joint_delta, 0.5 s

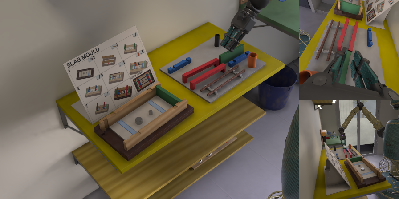R joints 159 37 -9 115 21 -42 67, 644 -337 100, 19 67 -71, 96 -28 0, 22. Torso joints 403. Base. Camera -64 958 1141, 50 -54 -68, -77 -63 -7

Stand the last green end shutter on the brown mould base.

R483508506504501517489500 B500500500
